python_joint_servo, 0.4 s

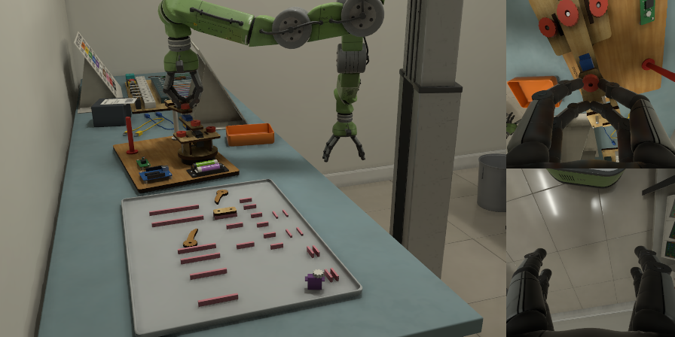R joints 92 1 -11 70 160 72 60, 71 -458 598, 0 0 -100, 99 13 0, 126, tips 18 -74 147, 18 74 147, -18 74 147, -18 -74 147. L joints -6 7 61 38 137 133 -34, 572 116 973, 0 -10 -100, 99 13 -1, 18, tips 19 17 146, 18 -17 146, -18 -7 143, -18 6 142. Torso joints 784. Base. Camera 269 1523 1314, 8 -93 -36, -100 -7 -3
right.servo_j([1.611, 0.025, -0.190, 1.225, 2.797, 1.250, 1.052])
right.gripper.move(0.126)
right.move_thumb(0.018, -0.074, 0.147)
right.move_index(0.018, 0.074, 0.147)
right.move_middle(-0.018, 0.074, 0.147)
right.move_ring(-0.018, -0.074, 0.147)
left.servo_j([-0.113, 0.118, 1.068, 0.667, 2.389, 2.321, -0.588])
left.gripper.move(0.018)
left.move_thumb(0.019, 0.017, 0.146)
left.move_index(0.018, -0.017, 0.146)
left.move_middle(-0.018, -0.007, 0.143)
left.move_ring(-0.018, 0.006, 0.142)
torso.move(0.784)
base.move(0.000, 0.000, 0.000)

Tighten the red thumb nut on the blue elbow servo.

right.servo_j([1.610, 0.025, -0.190, 1.228, 2.796, 1.251, 1.052])
left.servo_j([-0.114, 0.126, 1.236, 0.391, 2.381, 2.304, -1.543])
left.gripper.move(0.003)
left.move_thumb(0.019, 0.006, 0.142)
left.move_index(0.018, -0.002, 0.141)
left.move_middle(-0.018, -0.004, 0.141)
left.move_ring(-0.018, 0.003, 0.141)
